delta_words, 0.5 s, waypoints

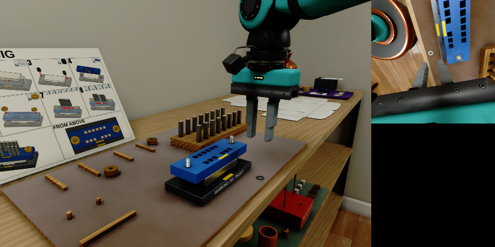R 142 155 464, 0 100 0, -77 0 64, 25. Camera 258, 0 28 96, 100 1 0

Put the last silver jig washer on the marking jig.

R right 6 down 84 near 6 tipaway 0
